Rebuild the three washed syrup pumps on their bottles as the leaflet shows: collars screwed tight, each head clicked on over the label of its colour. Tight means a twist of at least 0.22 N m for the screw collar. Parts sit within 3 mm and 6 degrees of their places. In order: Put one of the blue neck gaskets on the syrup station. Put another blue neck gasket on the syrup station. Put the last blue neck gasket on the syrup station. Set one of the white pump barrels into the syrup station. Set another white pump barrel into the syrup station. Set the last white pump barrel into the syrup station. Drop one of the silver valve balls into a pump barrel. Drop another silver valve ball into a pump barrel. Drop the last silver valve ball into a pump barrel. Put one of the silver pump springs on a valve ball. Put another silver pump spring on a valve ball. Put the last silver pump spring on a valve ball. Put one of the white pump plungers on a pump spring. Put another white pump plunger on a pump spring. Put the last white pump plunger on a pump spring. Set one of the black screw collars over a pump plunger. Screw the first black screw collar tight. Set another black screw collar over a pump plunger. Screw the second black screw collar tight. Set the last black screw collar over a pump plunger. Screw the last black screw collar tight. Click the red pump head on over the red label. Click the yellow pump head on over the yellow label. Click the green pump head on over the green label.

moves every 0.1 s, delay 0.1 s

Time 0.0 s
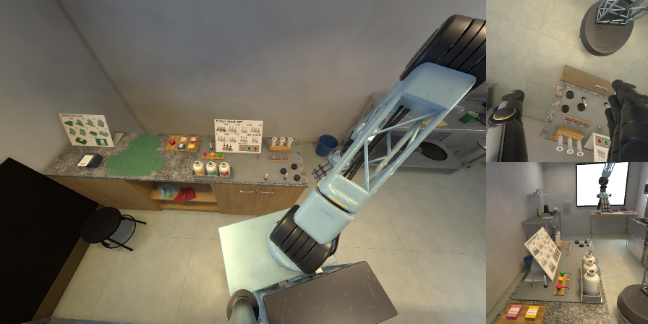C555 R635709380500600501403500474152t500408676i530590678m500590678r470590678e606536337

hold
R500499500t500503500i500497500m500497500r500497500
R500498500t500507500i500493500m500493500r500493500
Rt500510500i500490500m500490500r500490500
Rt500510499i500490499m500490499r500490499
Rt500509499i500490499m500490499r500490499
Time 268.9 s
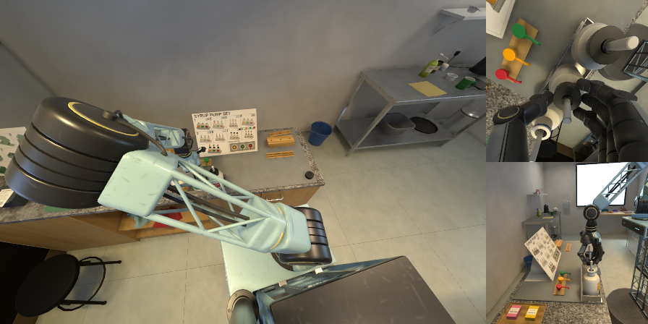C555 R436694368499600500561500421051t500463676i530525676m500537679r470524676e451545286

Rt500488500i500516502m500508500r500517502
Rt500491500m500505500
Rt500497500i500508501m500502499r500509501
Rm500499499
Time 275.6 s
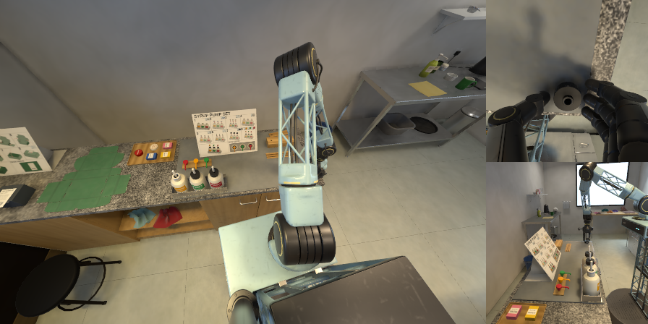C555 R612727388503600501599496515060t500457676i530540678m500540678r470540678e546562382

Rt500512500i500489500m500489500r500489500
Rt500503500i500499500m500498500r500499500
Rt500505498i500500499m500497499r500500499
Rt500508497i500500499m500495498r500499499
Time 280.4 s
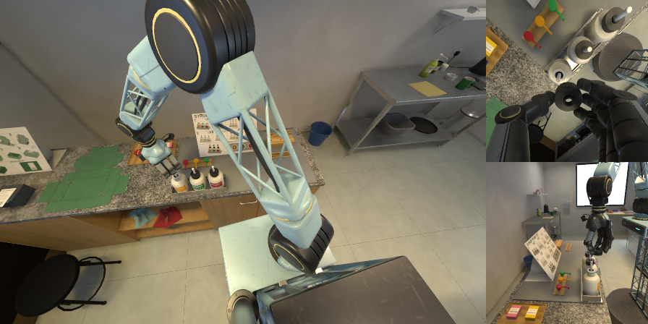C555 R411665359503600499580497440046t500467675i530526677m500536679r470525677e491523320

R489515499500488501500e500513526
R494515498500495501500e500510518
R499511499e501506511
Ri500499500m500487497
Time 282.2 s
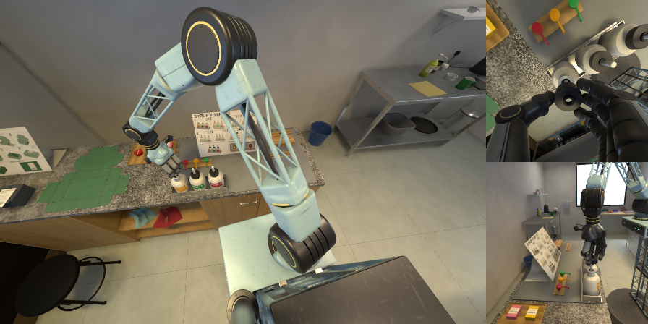C555 R409676365505600498589495454046t500467675i530525677m500536678r470525677e493535343

R501508500e499506507
R501507499
R500507500
R500506500
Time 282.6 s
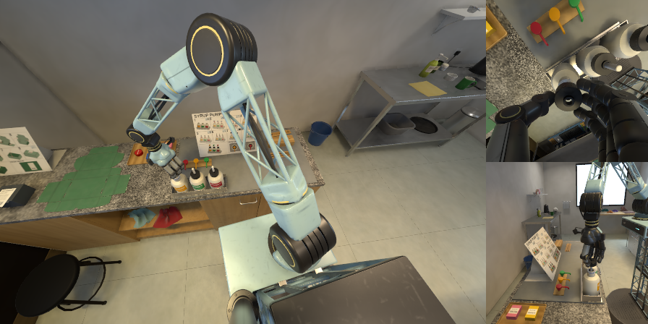C555 R410680365505600498589495454046t500467675i530525677m500536678r470525677e494538346

R500503500
hold
hold
R500504500
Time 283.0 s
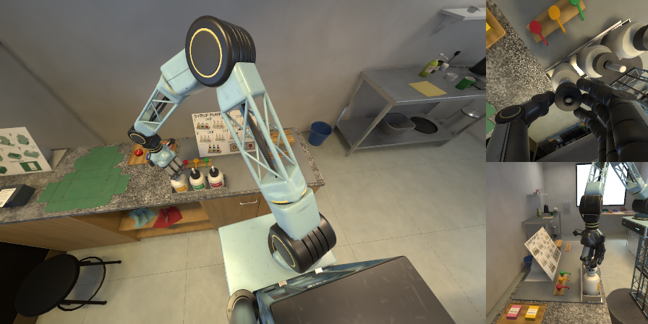C555 R410682365505600498589495454046t500467675i530525677m500536678r470525677e493539347

R500508500
R500512500
R500513500
R500512499
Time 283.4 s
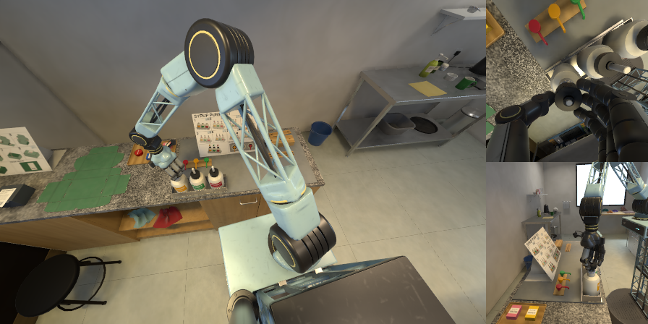C555 R409685365505600498589495454046t500467675i530525677m500536678r470525677e492540348

R500508499
hold
hold
hold
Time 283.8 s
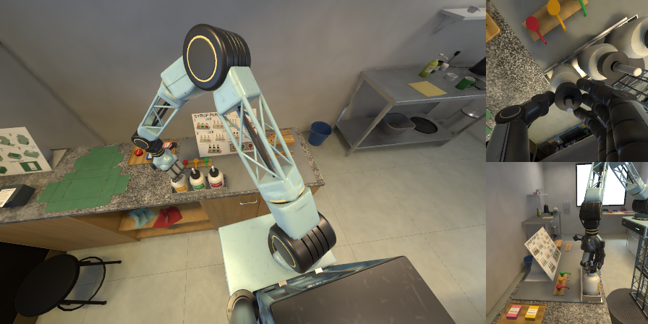C555 R409688365505600498589495454046t500467675i530525677m500536678r470525677e490542349

R500501500t500504500m500493499
R500502500t500499500m500499500
R500502500i500501500m500501500r500501500
R501502500500499500500
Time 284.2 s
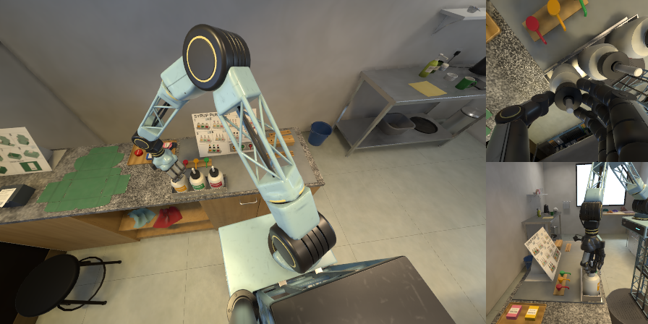C555 R409689365505600498589495454047t500466676i530525677m500536679r470525677e490542349

R501502500500497500500t500499500i500502500m500501500r500502500
R501502500500495501500i500502500m500501500r500502500e505504508
R501502500500491502500t500495500i500506500m500505500r500506500e512506514
R503503500500487503500t500493500i500511501m500506500r500511501e515507518
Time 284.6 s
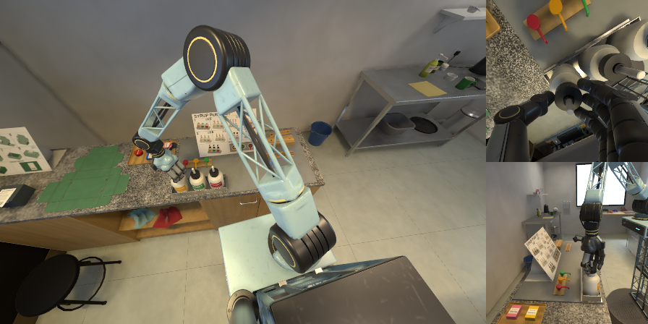C555 R409690365504600498590495458050t500465676i530527677m500538679r470526677e491543350

R503503500501486503500i500510501m500504500r500511501e516508519
R501502500501488503500t500497500i500507501m500501500e516509518
R501502499500491502500i500504500m500498499e513508515
R501501500500494501500i500502500e509506510
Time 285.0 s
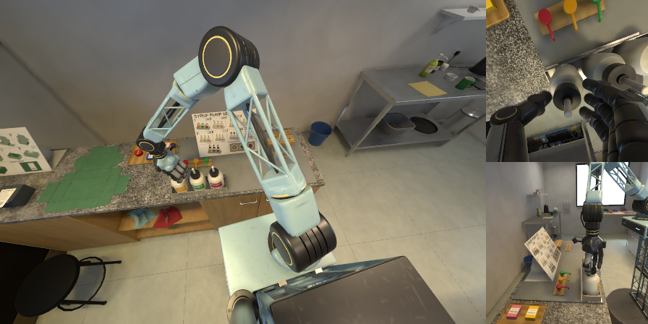C555 R410691365501600500597499475061t500459676i530537678m500543679r470537678e497546358

Rm500497499
Rm500498500
hold
hold
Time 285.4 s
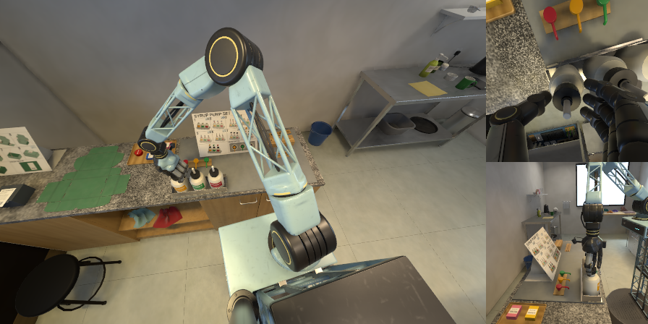C555 R410691365500600500598500480057t500459676i530539678m500540678r470538678e499548360

R500500500500502501500t500503500i500497500m500497500r500497500
R500500500500504501500t500507500i500493500m500494500r500493500
R501500500500507500500t500510500i500490500m500491500r500490500
R500500500500510500500t500511500i500489500m500489500r500490500
R500500500500517500500t500499500i500495500m500499500r500496500
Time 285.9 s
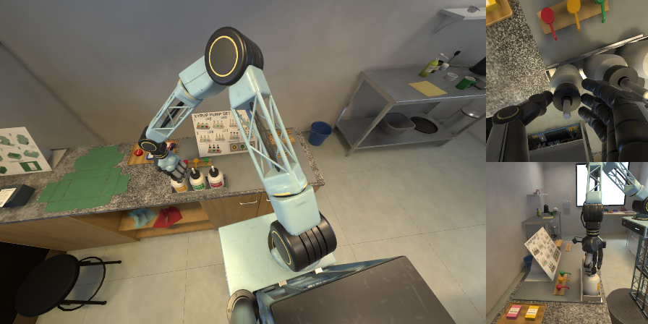C555 R410691365499600500597501475049t500463676i530533678m500535678r470533678e499547360

R501500500500526500500t500501499i500500501r500500501
R501500500500537500500t500504499i500501500m500497499r500501500
R501500500500545500500t500509498i500499499m500496499r500499499
R501500500500550500500t500511498i500497499m500495499r500497499
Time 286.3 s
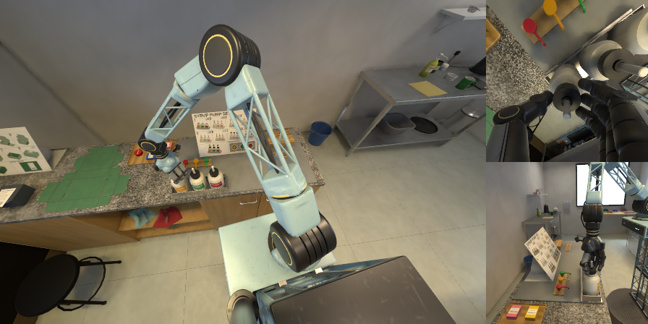C555 R410691365499600500581500441048t500463676i530529678m500535678r470529678e496544355

R501500500500551499500
R501500500500551499500t500509498m500494499
R501500499500550500500
R501500499500551500500m500493499
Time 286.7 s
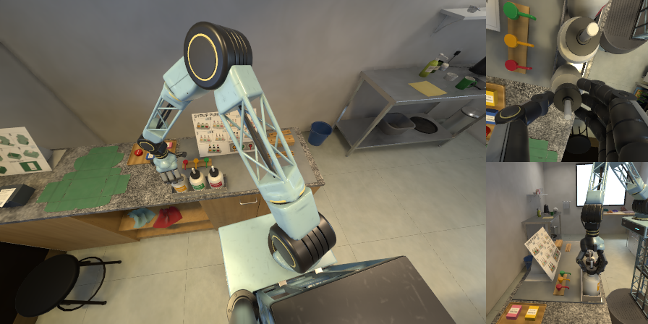C555 R410691365500600500520500402046t500466676i530526677m500535678r470526677e491540347

R500500498500552500500
R500500498500553499500t500507498
R500500499500553499500
R500500499500553500500
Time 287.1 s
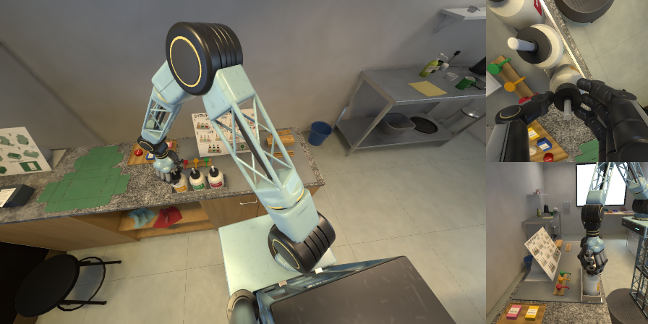C555 R410691365499600499447499415046t500466676i530526677m500535678r470526677e485537338

R500500499501553500500
R500500499501553499500e482496474
R499500500500552499500
R499500500500552500500
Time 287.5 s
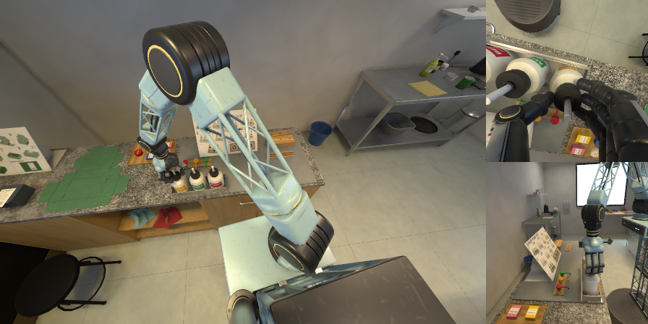C555 R410691365499600500403499477046t500466676i530526677m500536678r470526677e478536329

R500500501500553500500
R500500501500553499500
R500500501500553499500
R500500501501553499500e483502474
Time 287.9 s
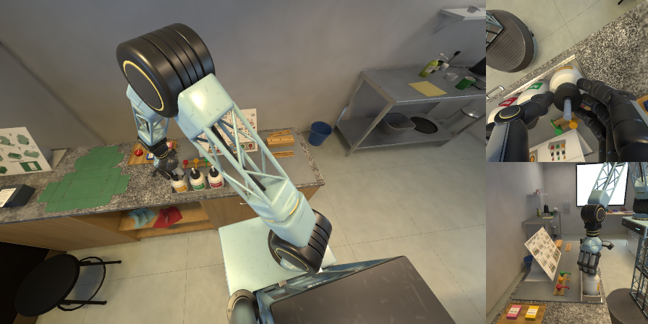C555 R410692365499600499415500552046t500466676i530526677m500535678r470526677e472536321

R500500501501553500500
R500500501500553500500
R501500502500553500500
R501500501500553499500
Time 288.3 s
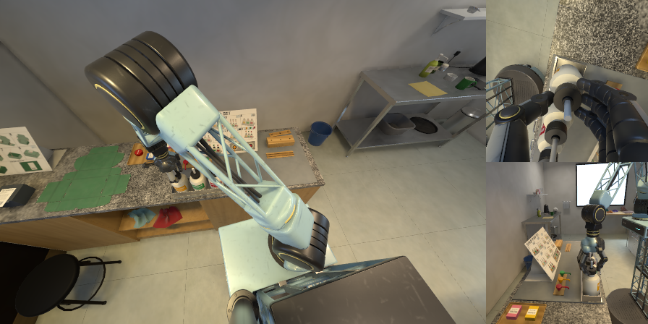C555 R410692365499600500476500597046t500465676i530526677m500535678r470526677e466537311

R501500501500553499500t500509498i500499500m500493499r500499500
R501500501500551499500e483508476
R502500501500550500500
R502500501500551500500
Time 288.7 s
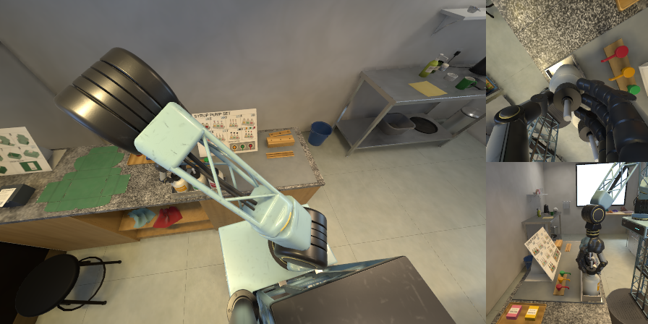C555 R410692365499600500551501586046t500465676i530525677m500534678r470525677e460539302

R502500501500551500500
R502500500500550499500
R502500500500550499500
R502501500500550500500e484514477
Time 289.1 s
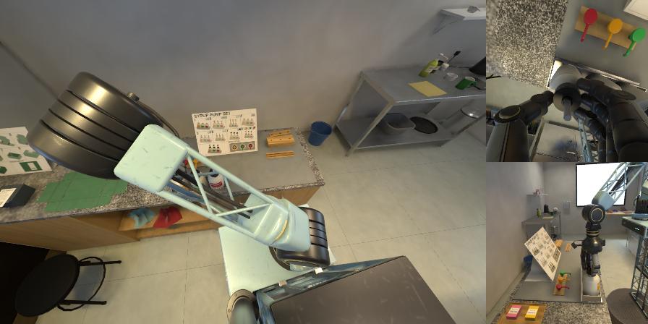C555 R410692365499600500596501529046t500465676i530525677m500535679r470525677e454543293

R502500500500549500500
R501500499500548499500
R501501499500548499500
R501500499500539500500
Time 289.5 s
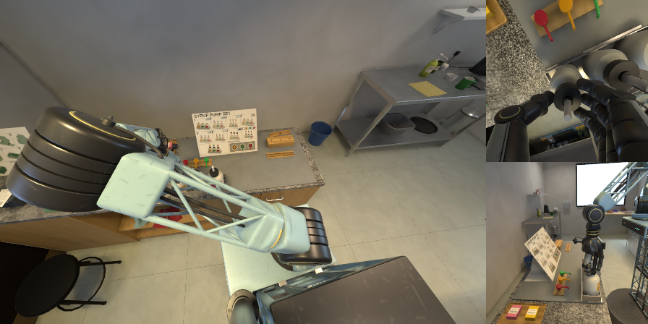C555 R410692365499600500591500458046t500465676i530525677m500535679r470525677e447549284

R501500499500521500500
hold
hold
R501500499500497500500t500507499m500494499
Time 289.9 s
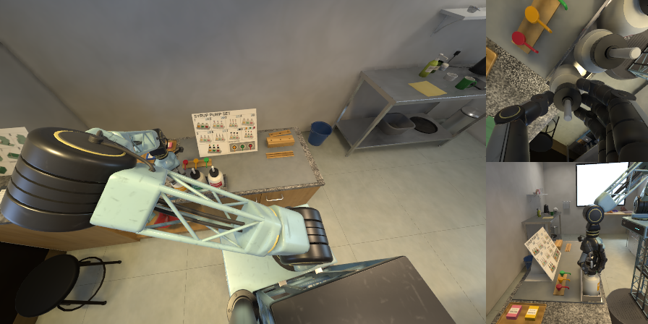C555 R410692365500600500569500428046t500465676i530525677m500535679r470525677e445552280

R501500499500495500500t500503500m500498500
R501500499500493500500t500499500m500501500
R501500499500489500500i500501500r500501500
R501500499500482500500t500499500i500502500m500501500r500502500
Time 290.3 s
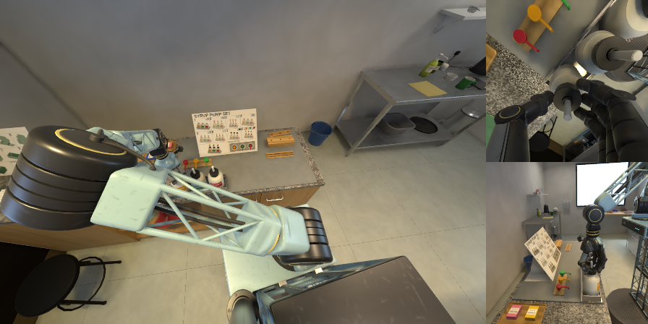C555 R410692365500600500573500432048t500464676i530525677m500535679r470525677e445552281

R501500499500474500500m500501500
R501500500500464500500t500498500i500504500m500503500r500504500e509490513
R501500501500455500500t500494499i500508500m500506499r500509500
R501500500500452500500t500493499i500511500r500511500
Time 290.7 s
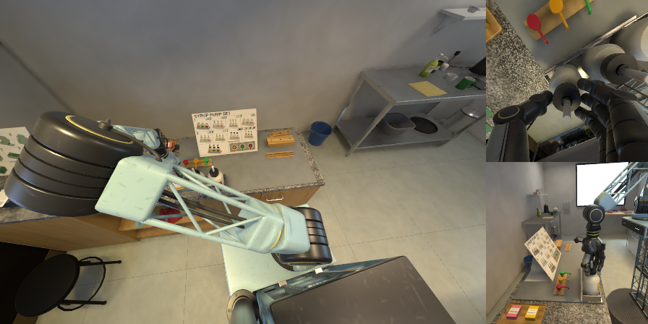C555 R410692365500600500593500463051t500462676i530527677m500537679r470527677e448549285

R501499501500452500500t500495500i500510501m500502500r500509501
R500499500499451500500t500499500m500499500e513489520
R500500500499450500500t500502500m500498500
R500500500500450501500i500501500r500501500
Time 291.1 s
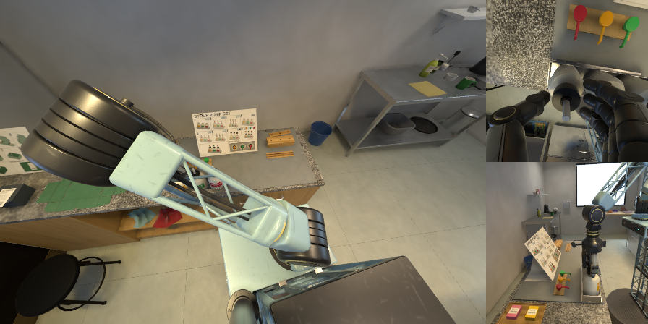C555 R410692365500600500594500533061t500456676i530538678m500541678r470538678e453543293

R501499500500450501500r500501500
R501499500500450500500
R500500500499448500500
R499500500499447500500e514494521
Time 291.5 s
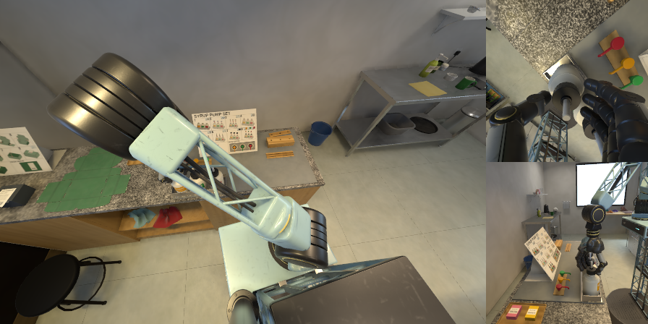C555 R410692365500600500547500588058t500458676i530539678m500540678r470539678e460539302

R500499501500448500500
R501499499500448500500
R501500500499447500500
R501500501499447500500
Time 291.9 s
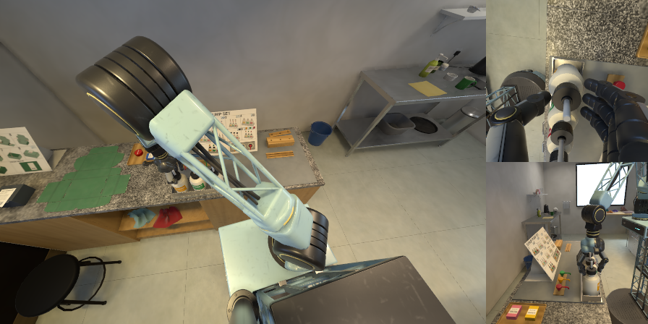C555 R410692365500600500472500596058t500458676i530539678m500540678r470539678e466537311

R500499501499447501500
R500499499500447501500
R501500500500448500500
R501500500500448500500e512501519
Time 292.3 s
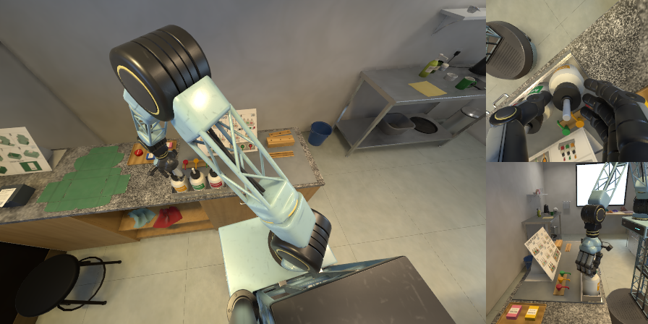C555 R410692365499600500412499548058t500458676i530539678m500540678r470539678e473536321

R500500500499447500500
R500500500499447500500
R501500501500448500500
R500500500500448500500
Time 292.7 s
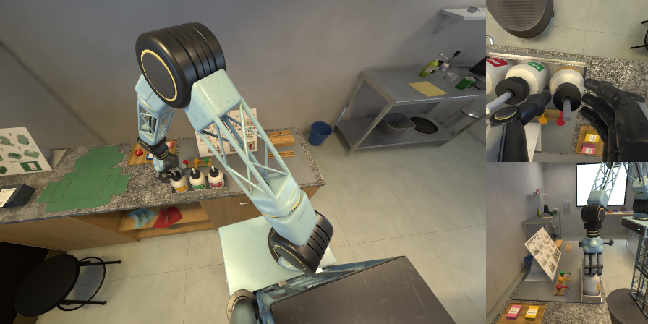C555 R410692365500600500404500472058t500458676i530539678m500540678r470539678e478536330

R500500499500447500500
R500500500500447500500
R501500501499447500500
R500500500499447500500
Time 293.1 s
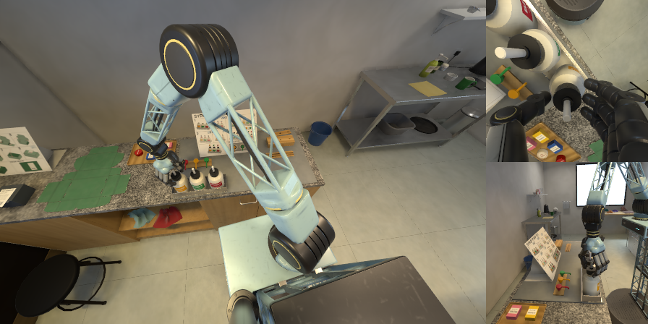C555 R410692365500600500451500413058t500458676i530539678m500540678r470539678e484538339

R500500500500448501500e514507520
R500499500500449501500
R501500500500449500500
R500500501500450500500
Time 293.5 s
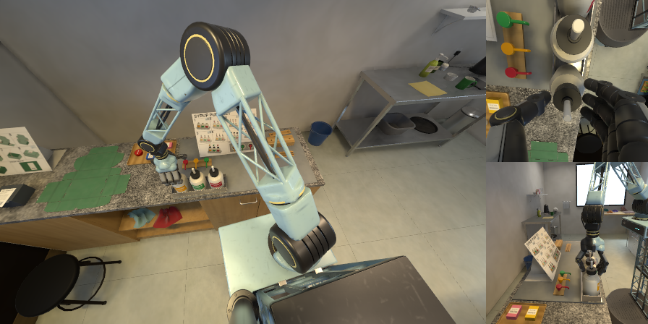C555 R410692365499600500526500404058t500458676i530539678m500540678r470539678e491541348

R500500500499450500500
R500500499499450500500
R500500500500451500500
R500500500500461501500
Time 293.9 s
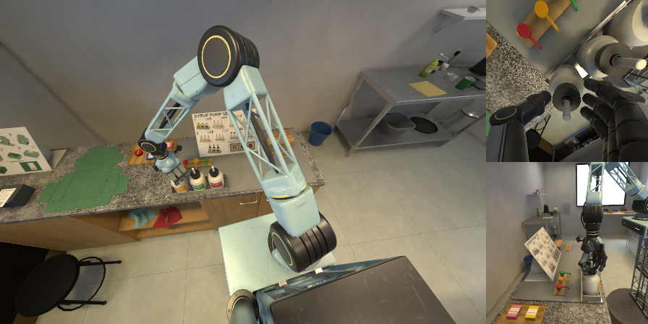C555 R410692365500600500585500447058t500458676i530539678m500540678r470539678e497546357

R500500500500480501500
R501500500500494500500
hold
hold
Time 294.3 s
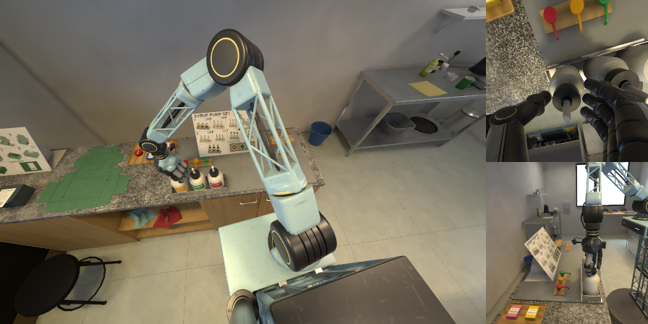C555 R410692365499600500598501481058t500458676i530539678m500540678r470539678e500549362

R500500500500503500500t500503500i500497500m500497500r500497500
R500500500500505500500t500507500i500493500m500493500r500493500
R500500500500507500500t500510500i500490500m500490500r500490500
R500500500500510500500t500512500i500489500m500489500r500489500
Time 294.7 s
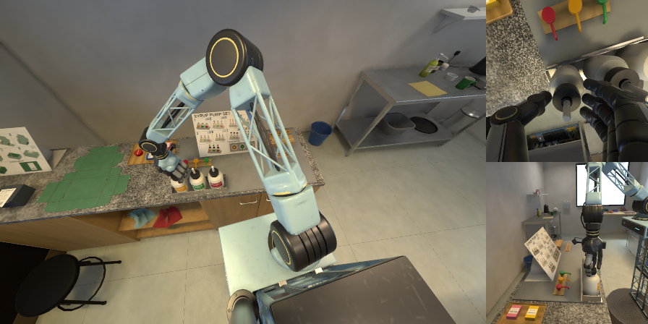C555 R410692365500600500597500477054t500460676i530536678m500537678r470536678e499548361

R500500500500517500500t500501500i500500499m500500499r500501500
R501500499500526500500t500503498i500502499m500498498r500502499
R501500499500537500500t500506497i500502499m500496498r500502499e489488482
R501500500500546500500
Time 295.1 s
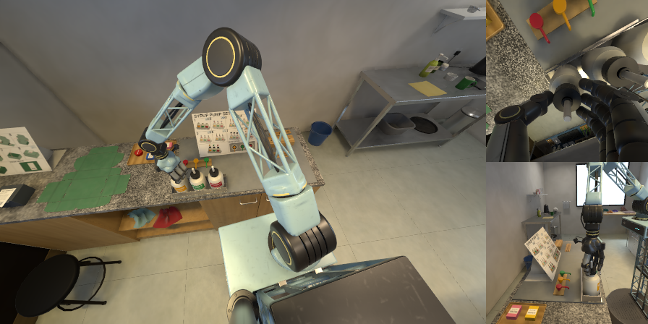C555 R410692365500600500589500454048t500464676i530531678m500535678r470531678e498547358

R500500500500550500500t500508499i500498500m500495500r500498500
R501499500500550500500i500498500r500498500
R501499500500550500500t500507499
R500500499500551500500i500498500m500493499r500498500
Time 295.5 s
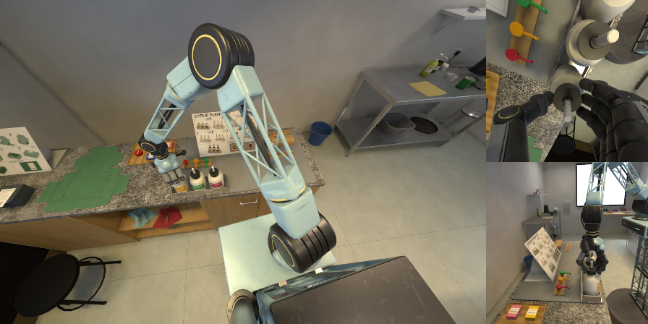C555 R410692365499600500538500408047t500465676i530530677m500535678r470530677e492542350

R500500499500551499500t500507498m500492499
R500500499500552499500
R500500499501552500500i500499500r500499500
R500500499501553500500
